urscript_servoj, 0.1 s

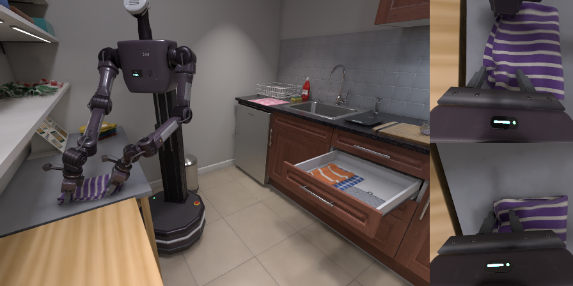R joints 40 -6 -31 30 22 -69 63, 618 -170 797, 13 -36 -92, -84 -53 9, 33. L joints 15 -1 -18 62 -39 -39 -3, 531 -36 798, 29 -54 -79, -84 -53 6, 67. Torso joints 850. Base. Camera 1211 607 1356, -90 -18 -39, -19 98 -2
servoj([0.6902, -0.1003, -0.5341, 0.5310, 0.3842, -1.2129, 1.1027]) # right
rq_move(178) # right
servoj([0.2620, -0.0123, -0.3174, 1.0879, -0.6767, -0.6892, -0.0479]) # left
rq_move(100) # left
set_torso([0.850])
set_base([0.000, 0.000, 0.0000])

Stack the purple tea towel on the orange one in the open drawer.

servoj([0.6949, -0.1003, -0.5369, 0.5190, 0.3818, -1.2234, 1.0998]) # right
rq_move(192) # right
servoj([0.2584, -0.0183, -0.3074, 1.0829, -0.6929, -0.6850, -0.0393]) # left
rq_move(123) # left
set_base([0.000, 0.000, -0.0006])
